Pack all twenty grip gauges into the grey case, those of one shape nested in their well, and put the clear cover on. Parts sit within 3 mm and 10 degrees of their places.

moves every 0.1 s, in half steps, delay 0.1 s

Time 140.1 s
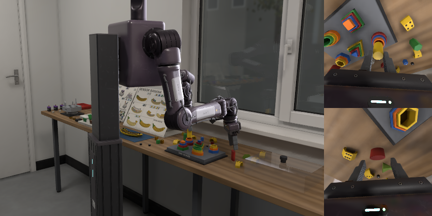C511 R590620632517598502492500600060e516569567 L539610677517599502488500599025e482521731

hold
hold
L498500501
hold
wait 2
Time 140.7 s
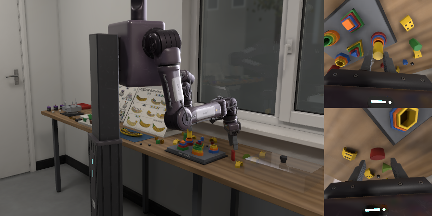C511 R590620632517598501492500600060e516569567 L539610677517599502488500599025e482521731

R500502497 L497502500502502499500
R500506497500502500500 L497506500
R499512498 L497506500
R499516498500502500500 L499506498
R499520498 L499506498
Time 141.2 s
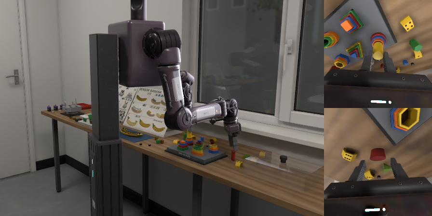C511 R590622632517598501493500600060e516569567 L539611677517598502489500599025e482521731

R499518498500502500460 L499506498
R499514498500502500460 L499512498
R499508498500500500460e508496497 L497520500
R499502498500500500460 L497524500
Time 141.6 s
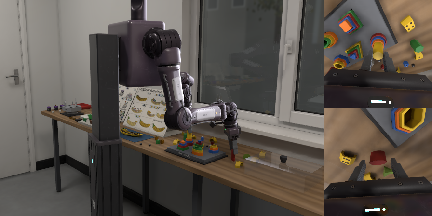C511 R590626632517599501495500600058e516569567 L539614677518598502489500599025e482522730

R499500496500500500460 L499522498
R497500500500500500490 L499522498
R497500500500500500490 L499522498500500500510
R499500498500500500490 L499516498
